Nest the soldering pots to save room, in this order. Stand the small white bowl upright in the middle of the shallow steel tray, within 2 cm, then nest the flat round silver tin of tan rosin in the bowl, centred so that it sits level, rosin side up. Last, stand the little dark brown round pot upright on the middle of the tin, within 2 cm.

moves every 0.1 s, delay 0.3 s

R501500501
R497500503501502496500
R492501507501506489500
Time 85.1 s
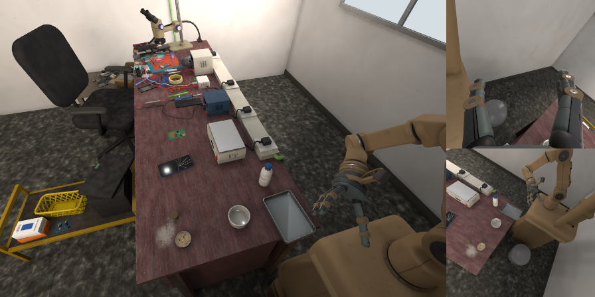C547 R564605292454516413417457536106t500437622i510562623m490562623e607557310

R489501510502508485500
R488501510502509484500
R487501510502509484500
R487501510502509484500
R487501511503510485500
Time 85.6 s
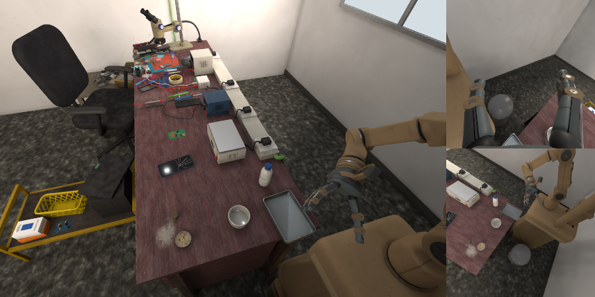C547 R560606295450527417414471542106t500437622i510562623m490562623e607555308

R488501511503511485500
R488501510502511485500
R487501510502511486500
R487501510503511486500
R488501510503512486500
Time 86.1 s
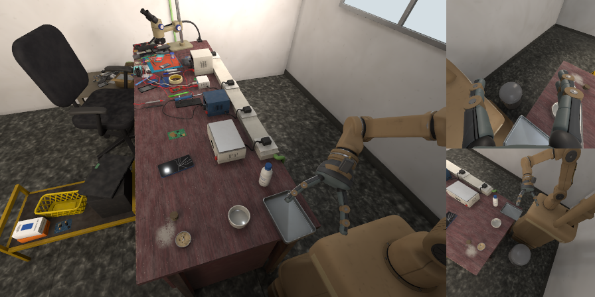C547 R553607300448544427417493555106t500437622i510562623m490562623e607553304

R488501510503513487500
R487501510502513487500
R487501510503513487500
R487501510503513488500
R487501510503514489500
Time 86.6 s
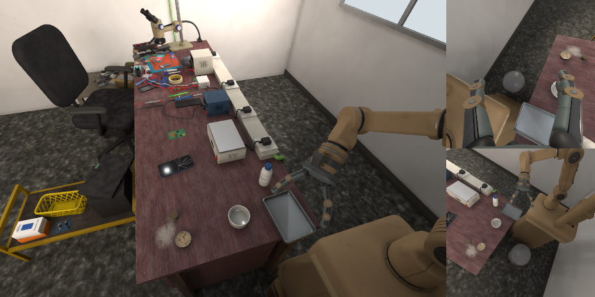C547 R545608306448564443433512574106t500437622i510562623m490562623e606552301

R487502510504515489500
R488502510504515490500
R488501510504515491500
R487501510504516491500
R487502509504516492500
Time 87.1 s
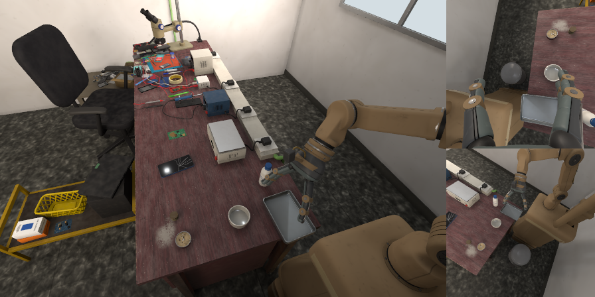C547 R537610312452579461459519589106t500437622i510562623m490562623e603553299

R487502509504516493500
R487501510505517493500
R487501510505517494500
R487502509505517495500
R487502510505518496500
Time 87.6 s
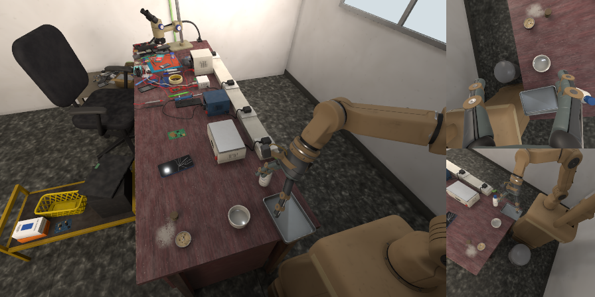C547 R529611317458588481490516598106t500436622i510562623m490562623e598554298

R488502510506518497500
R488502509506517498500
R487501509506517498500
R491501507505513499500
hold
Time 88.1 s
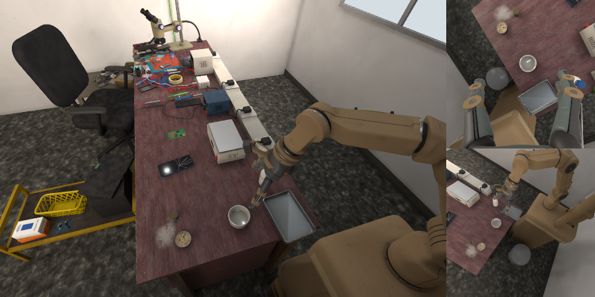C547 R523612322463593502521507598106t500436622i510562623m490562623e592557297

hold
hold
hold
hold
hold
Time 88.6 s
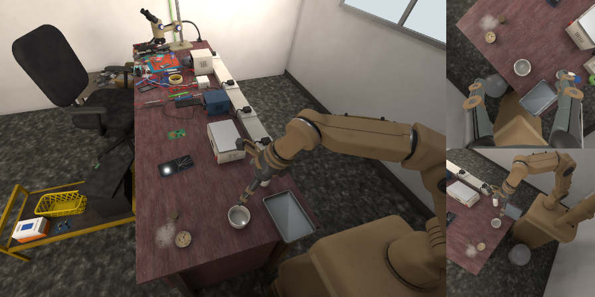C547 R519613325466593514538500593106t500436622i510562623m490562623e588560296

R502500502
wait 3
R501501500
R501505500e498507500
R501511501e498514501
R501517501e498519501
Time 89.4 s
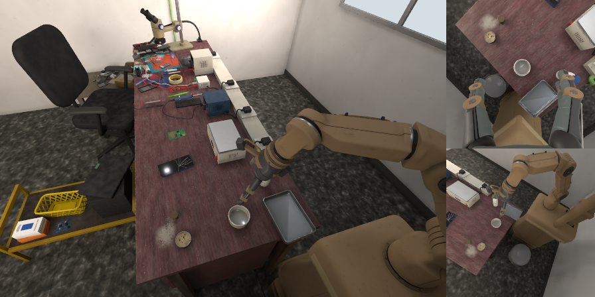C547 R519613325466593514538500593106t500436622i510562623m490562623e588559297

R501521501e498521500
R501525501e498522500
R501526501e498522500
R501524501e498522500
R501522500e499522500
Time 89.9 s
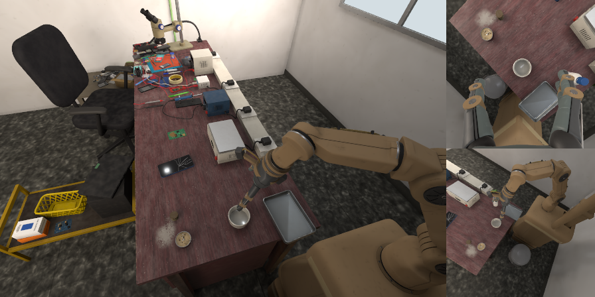C547 R519622325466593514538500593106t500436622i510562623m490562623e588567297

R501521500e499522500
R501520501e499522500
R501520501e498522501
R501521501e498522500
R501521501e499522500
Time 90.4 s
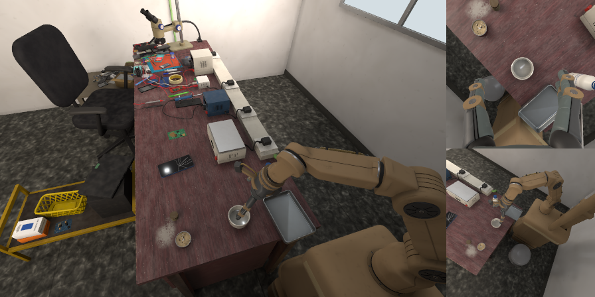C547 R519635325466593514538500593106t500436622i510562623m490562623e588579296

R501521501e499522500
R501522500e499522500
R501521500e499522500
R501520501e499522500
R501521501e498522501
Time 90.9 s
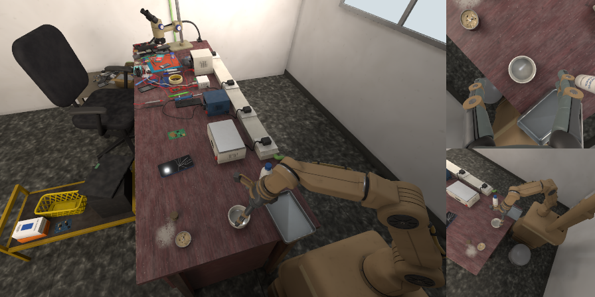C547 R519647325466593514538500593106t500436622i510562623m490562623e588591297

R501520501e498522500
R501516501e499522500
R501511501e499517500
R501505500
hold
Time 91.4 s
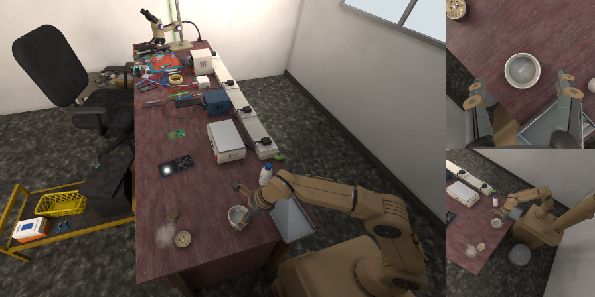C547 R519658325466593514538500593106t500436622i510562623m490562623e588603297

hold
hold
R498510503t500501500i500499500m500499500
R495518506500501501500t500507500i500494500m500494500
R495520506501501502500t500512500i500488500m500488500
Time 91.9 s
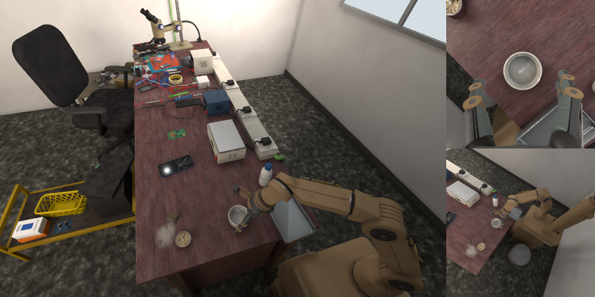C547 R519660325466593514538500593106t500436622i510562623m490562623e588607296

R497519503501501502500t500511500i500489500m500489500
R499514502t500510499i500490499m500490499
R500508501500500501500t500507500i500490500m500490500
Rt500506500i500489500m500489500
Rt500505500i500489500m500489500
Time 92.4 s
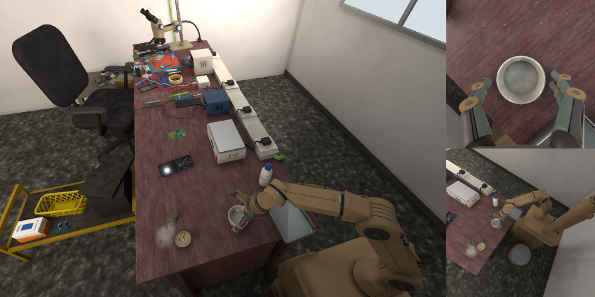C547 R517669327464592515539500592089t500448623i510551624m490551624e586608297

Rt500506500i500496500m500496500
Rt500507500i500496500m500496500
Rt500499500i500498500m500499500
Rt500503501i500494500m500494500
Rt500508501i500490500m500490500
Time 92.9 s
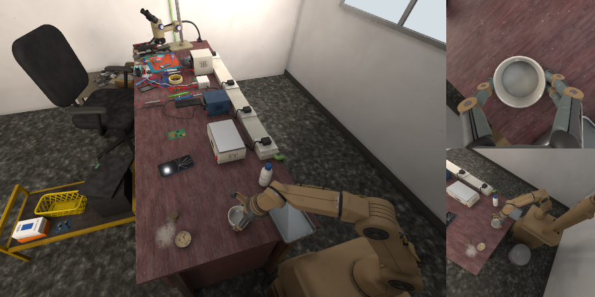C547 R517670327464592515539500592070t500455622i510540623m490540623e586609298

Rt500510501i500491500m500491500
R501499501t500514499i500488499m500489499
R504491501m500489499
R509481501500501500500
R518476501500502500500
R528476501500503500500
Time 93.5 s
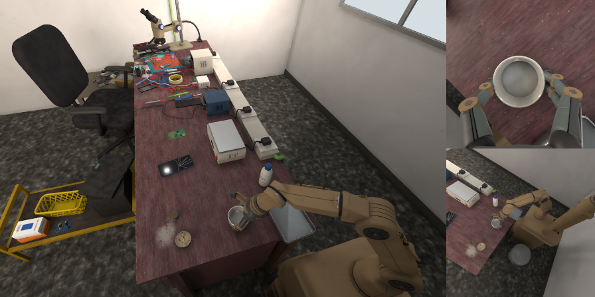C547 R517670327464592515539500592068t500455623i510538623m490538623e586609298

R541483502500505500500
R550493502500507500500
R554498502500509499500
R554501502499510499500
R550505502499510499500
